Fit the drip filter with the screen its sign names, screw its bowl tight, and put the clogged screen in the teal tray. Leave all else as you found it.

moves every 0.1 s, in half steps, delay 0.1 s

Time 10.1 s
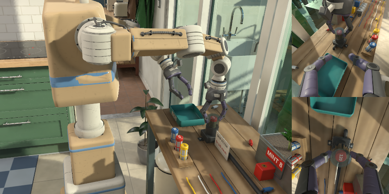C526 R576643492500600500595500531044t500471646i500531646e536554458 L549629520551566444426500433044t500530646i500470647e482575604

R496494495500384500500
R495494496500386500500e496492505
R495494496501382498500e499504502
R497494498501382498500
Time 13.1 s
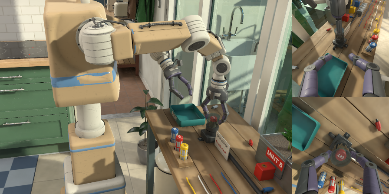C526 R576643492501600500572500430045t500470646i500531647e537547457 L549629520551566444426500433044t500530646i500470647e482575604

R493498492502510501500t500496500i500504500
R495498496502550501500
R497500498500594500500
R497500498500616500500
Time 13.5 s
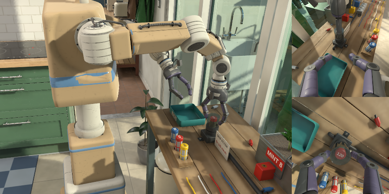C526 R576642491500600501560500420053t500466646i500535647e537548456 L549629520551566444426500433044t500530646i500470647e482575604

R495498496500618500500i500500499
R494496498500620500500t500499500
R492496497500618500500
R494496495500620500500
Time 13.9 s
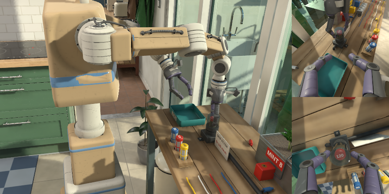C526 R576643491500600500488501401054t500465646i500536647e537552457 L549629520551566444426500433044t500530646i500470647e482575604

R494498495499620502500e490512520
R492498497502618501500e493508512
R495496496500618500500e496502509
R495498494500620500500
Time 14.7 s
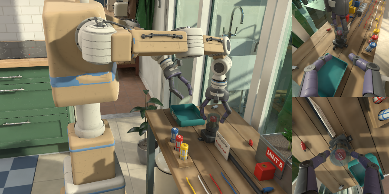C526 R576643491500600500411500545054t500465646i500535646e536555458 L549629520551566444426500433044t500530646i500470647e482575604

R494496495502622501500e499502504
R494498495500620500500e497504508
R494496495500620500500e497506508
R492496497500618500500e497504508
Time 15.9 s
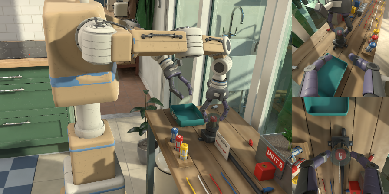C526 R576643491500600500599500515049t500467646i500533646e536555459 L549629520551566444426500433044t500530646i500470647e482575604

R494498495500492500500t500510497i500486497
R494498495500450500500t500521494i500471491
R492496497500406500500t500529489i500461483e505482494
R494496495500384500500i500461484e504480495
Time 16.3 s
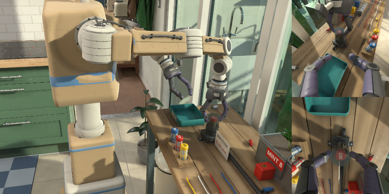C526 R576643491500600500596500528045t500469646i500531646e536555459 L549629520551566444426500433044t500530646i500470647e482575604

R494494495500382500500t500529489i500460483
R494494495500382500500t500528490
R492494497500380500500e496494505
R492494497500382500500e497500508
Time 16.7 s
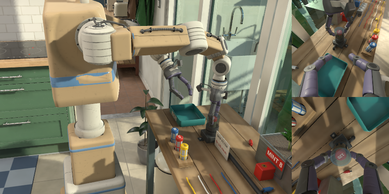C526 R576643491500600500539500592043t500471645i500531646e537550457 L549629520551566444426500433044t500530646i500470647e482575604

R494494498501382498500e499504504
R492494497501380498500
R492494497500380500500e496504509
R492494497498380499500e496512512
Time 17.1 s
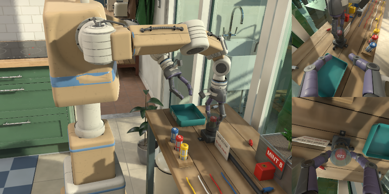C526 R576642491500600501453499589043t500471646i500530646e537549456 L549629520551566444426500433044t500530646i500470647e482575604

R492494497498382499500e494510511
R492494497500384500500e497500508
R492492497500382500500e497500508
R492492497500380500500e496504509
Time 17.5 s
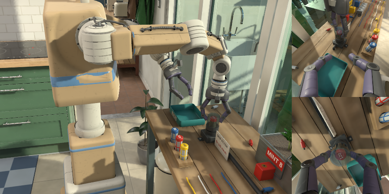C526 R576642491500600501402500519043t500470646i500530646e537549456 L549629520551566444426500433044t500530646i500470647e482575604

R492494497500382500500e496504509
R494492495498382499500e498504509
R494492495500382497500t500528490i500462484e499506504
R494492495500382500500e498504509
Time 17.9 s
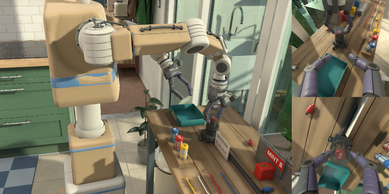C526 R576642491500600500424500435043t500470646i500530646e537549457 L549629520551566444426500433044t500530646i500470647e482576604

R494492495500380500500e498500509
R494492495500380500500e498502509
R494492495500382500500e498504509
R494492495500382500500e498496509
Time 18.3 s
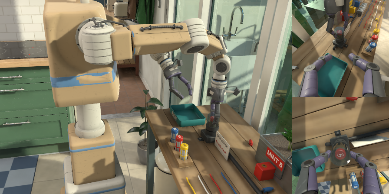C526 R576642491500600500504500400043t500470646i500530646e537549457 L549629520551566444426500433044t500530646i500470647e482575604

R494492495500392500500e497488508
R494492495500432500500e500492507
R494492495500474500500e498500506
hold
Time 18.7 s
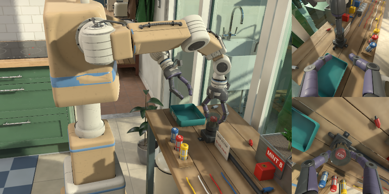C526 R576642491500600500568500427043t500470646i500530646e537546457 L549629520551566444426500433044t500530646i500470647e482575604

hold
R494494495t500521494i500471490
R494496495t500507499i500489498
R494496495500504500500t500499500i500501500
R494498495500512500500t500497500i500503500
R495498496500552500500t500496500i500504500
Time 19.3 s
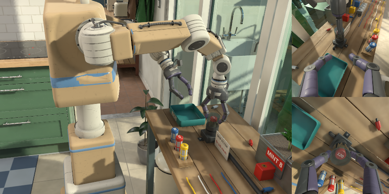C526 R576642491500600500572500430046t500469646i500531647e537546457 L549629520551566444426500433044t500530646i500470647e482575604

R497498498501596498500i500502500
R497498498501616498500
R498498496500620500500
R495498496502620501500t500499500
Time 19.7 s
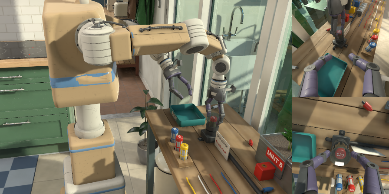C526 R576642491501600500521500402053t500465646i500534647e537550456 L549629520551566444426500433044t500530646i500470647e482575604

R494496498500620500500
R494496495499618502500
R492498497500618500500e492514514
R492498497500618500500e497502508
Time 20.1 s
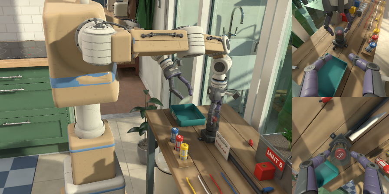C526 R576642491500600500436500423053t500465646i500534647e536554458 L549629520551566444426500433044t500530646i500470647e482575604

R494496495500620500500e497500508
R495496496500620500500e493504510
R495496496500618500500e496502509
R494498495500618500500
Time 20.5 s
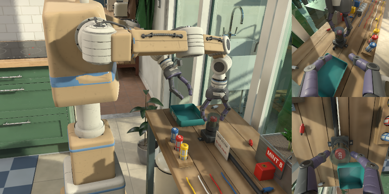C526 R576642491500600500400500502053t500465646i500534647e536554458 L549629520551566444426500433044t500530646i500470647e482575604

R494496495500620500500e495504506
R492498494502620501500e499502502
R494496495500618500500e496498505
R494498495500618500500e498502506
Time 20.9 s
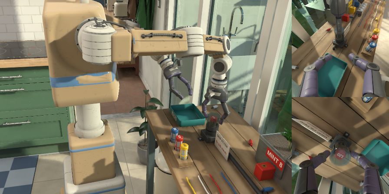C526 R576642491500600500439500579053t500465646i500534647e536554458 L549629520551566444426500433044t500530646i500470647e482575604

R494496498500620500500e497504508
R495496496502618501500
R494496495500620500500e495502506
R492498494500618500500e499500502
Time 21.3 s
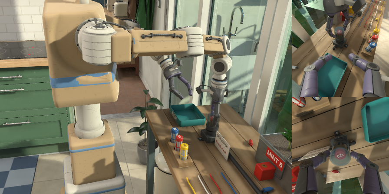C526 R576642491500600500513500599053t500465646i500534647e536555459 L549629520551566444426500433044t500530646i500470647e482576604

R494496495500618500500e496500505
R494498495500620500500e497504508
R495496496500610500500t500505500i500495500
R494498498500568500500
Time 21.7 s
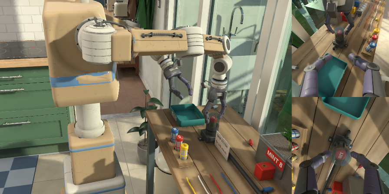C526 R576642491500600500591500542053t500465646i500534647e536554459 L549629520551566444426500433044t500530646i500470647e482575604

R492496497501524498500t500505500i500495500
Rt500501500i500499500
R494496495500490500500t500511497i500484496
R495496496500450500500t500521493i500469489
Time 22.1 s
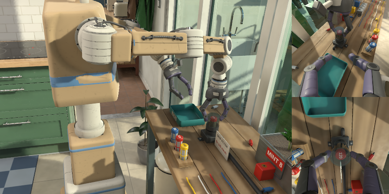C526 R576642491500600500599500513048t500468647i500532647e536555458 L549629520551566444426500433044t500530646i500470647e482575604

R495496496500406500500t500528489i500459482
R494494495500384500500i500461483
R494494495501380498500t500528490i500460483
R494494495501380498500
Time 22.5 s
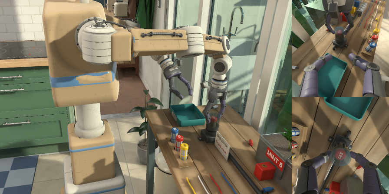C526 R576642491500600500576500565043t500470646i500530646e536553458 L549629520551566444426500433044t500530646i500470647e482575604

R494494495500384500500
R495494496500382500500
R494494498500380500500e497496510
R492494497498380499500e497506510
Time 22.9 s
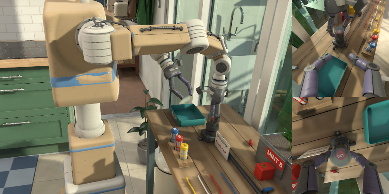C526 R576642491500600501496499600043t500470646i500530646e537549456 L549629520551566444426500433044t500530646i500470647e482575604

R492492497500382500500e498504509
R492492497500380500500e497508508
R492494497501382498500e498508506
R492494497501382498500e499506504
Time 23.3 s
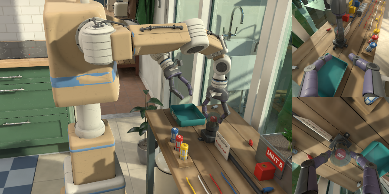C526 R576642491500600500419500559043t500470646i500530646e537549456 L550629520551566444426500433044t500530646i500470647e482575604

R492492497498382499500e496500509
R492492497498380499500e498500509
R492492497500380500500e500502507
R494492495500380500500e497506508
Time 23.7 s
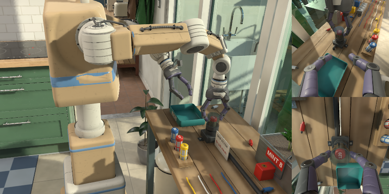C526 R576642491500600500403500475043t500469646i500529646e537549456 L549629520551566444426500433044t500530646i500470647e482575604

R494492495500380500500e494504508
R492492497500380500500e497502510
R492492497500380500500i500462484e497502510
R492492497501382498500e499506504
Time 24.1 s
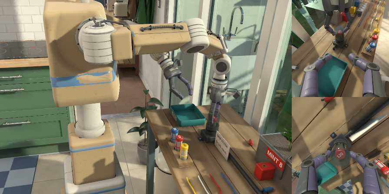C526 R576641491500600500460500408043t500469646i500529646e537549456 L549629520551566444426500433044t500530646i500470647e482575604

R494492495501380498500e499504504
R494492495500380500500e497498508
R492492497500388500500e497490508
R494492495500430500500e498492506
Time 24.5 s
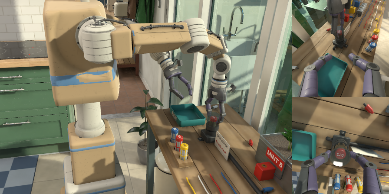C526 R576641491500600500547500412043t500470646i500530646e537548456 L549629520551566444426500433044t500530646i500470647e482575604

R494492495e500500507
Rt500527491i500462484
hold
Rt500520494i500470490
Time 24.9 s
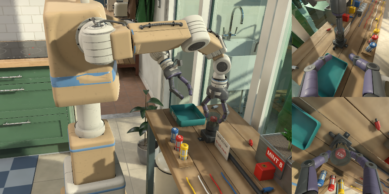C526 R576641491500600500572500430043t500470646i500530646e537546456 L549629520551566444426500433044t500530646i500470647e482575604

R494494495t500507499i500489498
R494496495t500499500i500501500
Rt500497500i500503500
R494498495500510500500t500496500i500504500
R495498496500550500500
R497498498500592500500
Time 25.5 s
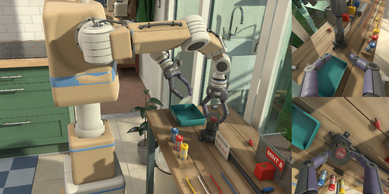C526 R576641491500600500570500428050t500467646i500533647e537547456 L549629520551566444426500433044t500530646i500470647e482575604

R497498498500610500500
R497498498500614500500
R495498496500614500500
R494498495500614500500
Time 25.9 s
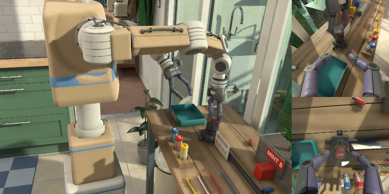C526 R576641491500600500501500400053t500465646i500535647e537551457 L549629520551566444426500433044t500530646i500470647e482575604

R494496495500614500500e496514512
R492496497500616500500e494510511
R494496498500616500500e494504511
R494498495500616500500e496506509
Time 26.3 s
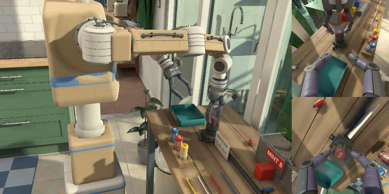C526 R576641491500600500424500435053t500465646i500535647e536554458 L549629520551566444426500433044t500530646i500470647e482575604

R494496495500614500500e497504508
R494498495502614501500e498502506
R495496496502612501500e496504509
R494498495500616500500e497504508
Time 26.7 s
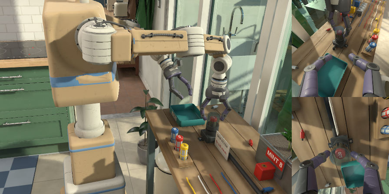C526 R576641491500600500401500515053t500465646i500535647e536554458 L549629520551566444426500433044t500530646i500470647e482575604

R492498497500616500500e500502507
R494496495500606500500t500505500i500495500e497502508
R494496495500568500500e497502508
Rt500506500i500494500
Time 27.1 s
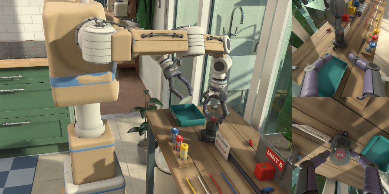C526 R576641491500600500439500579053t500465646i500535647e536554458 L549629520551566444426500433044t500530646i500470647e482575604

Rt500502499i500498499
R494496495502492501500t500512497i500483496
R495496496500452500500t500522493i500469489
R495496496500410500500t500529490i500459483
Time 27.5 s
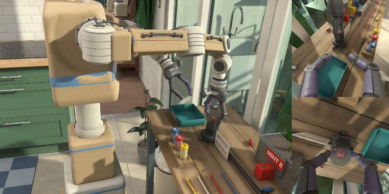C526 R576641491500600500453500588047t500468646i500532647e536554458 L549629520551566444426500433044t500530646i500470647e482575604

R494494498500390500500i500460483
R492494497500384500500t500528490i500460483
R492494497501386498500
R494494495501384498500e500496500
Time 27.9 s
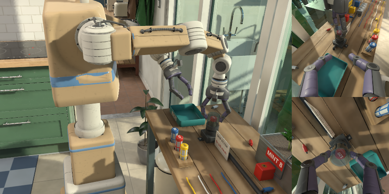C526 R576641491500600500405500532044t500470646i500530646e537550457 L549629520551566444426500433044t500530646i500470647e482575604

R494494495500382500500e497506508
R492494497500386500500e500502507
R492492497500386500500e500498507
R492494497500386500500i500462484e494502508
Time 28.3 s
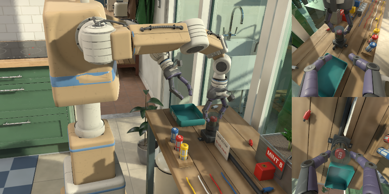C526 R576641491500600500415500448044t500469646i500530646e537548456 L549629520551566444426500433044t500530646i500470647e482575604

R492494497501386498500e498508506
R492492497501384498500e498504503
R494492495498386499500e494502508
R492492497498384499500e494506508
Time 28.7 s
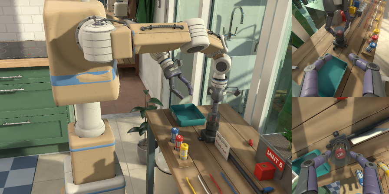C526 R576641491500600501484501401044t500469646i500530646e537548456 L549629520551566444426500433044t500530646i500470647e482575604

R492492497500384500500e495502506
R495494496500392500500
R498496496500432500500
hold
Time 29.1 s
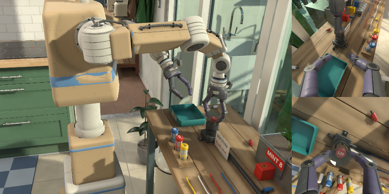C526 R576640491500600500564500423044t500470646i500530646e537547456 L549628520551566444426500433044t500530646i500470647e482575604

hold
R495498496500500500500
hold
R495494496
R497474498501502498500
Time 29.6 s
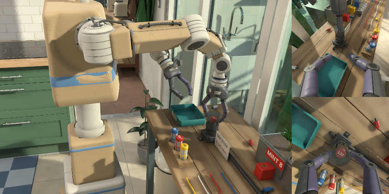C526 R576640491500600500572500430044t500470646i500530646e537546457 L549629520551566444426500433044t500530646i500470647e482575604

R497450498500506500500
R495430496500518500500
R493424492500530500500 L501498496
R488444476500534500500 L516500479e511514476
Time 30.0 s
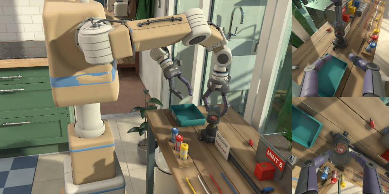C526 R576631491500600500567500426044t500470646i500530646e537540455 L549629520551566444426500433044t500530646i500470647e482575604

R480474457500534503500 L533502460e520530450
R473498434500538503500 L551504440e530536425
R466516419500540500500 L563506427e534534403
R461526412500542500500 L567506423e537518395
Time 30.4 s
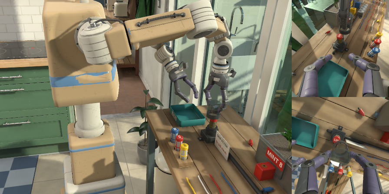C526 R572625483500600500545500411044t500470646i500530646e540534442 L557630512550566444426500433044t500530646i500470647e486580594

R461530412499544502500 L561506426
R464544422499548502500 L549504442
R470558437500550500500 L535500461
R479574461500548500500 L518498483
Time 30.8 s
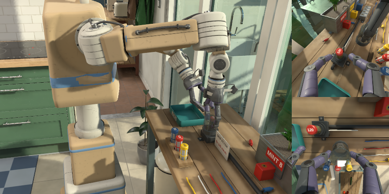C526 R565633464500600500512500401044t500470646i500530646e542539421 L570632497550566444426499433044t500530646i500470647e493581573

R488578486499542502500 L504496498
R494568498499532502500
R496550502500520500500
R497534500501510498500
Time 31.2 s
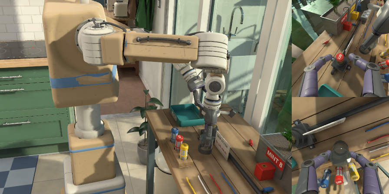C526 R563649459499600500481500402044t500470646i500530646e542550418 L573632494551566444426500433044t500530646i500470647e495580569

R497524500
R497512500
Rt500521494i500471490
Rt500507499i500489498
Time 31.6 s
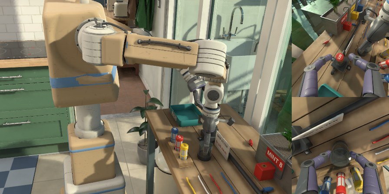C526 R563655459500600500476500403044t500470646i500530646e542555419 L573632494551566444426500433044t500530646i500470647e495580569

Rt500499500i500501500
Rt500497500i500503500
Rt500495500i500504500
Rt500494500i500506500
Rt500496500i500504500
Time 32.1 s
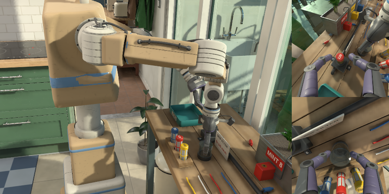C526 R563655459500600501477500403051t500466646i500533647e542555419 L573632494551566444426500433044t500530646i500470647e495580569

hold
hold
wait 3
R499496504
L495496504
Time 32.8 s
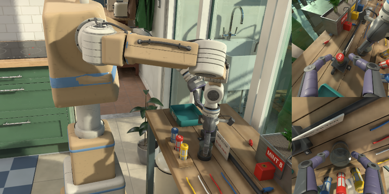C526 R563655459500600501477500403058t500462646i500537647e542555419 L573632494551566444426500433044t500530646i500470647e494580569

R498496503
R496496502
hold
Lt500498500i500502500
R497490500503518500500 L500508497t500497500i500505499
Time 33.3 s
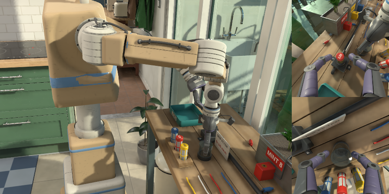C526 R563655460500600501477500403058t500462646i500537647e542555419 L573632495551566444426500433044t500530646i500470647e494580570

R497482500506542499500 L503524492t500499500i500502500
R496476499512568501500 L504532491t500499500
R497468498516590502500 L504530491
R497464498518600506500 L502526494
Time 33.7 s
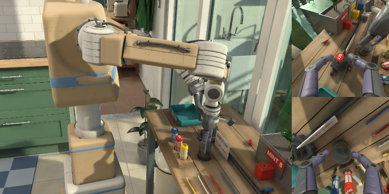C526 R563653460501600504457504410058t500462646i500537647e542555414 L574636493550566444426500433039t500528646i500473646e494581566

R496464499520600510500 L500520497t500498500i500503500
R494466501520600513500 L498512499t500495500i500505500
R493466500521602516500t500503500i500498500e482502454 Li500505500
R488470499520598520500t500505500i500495500e483500459 L496496502501502498500t500495500i500505500
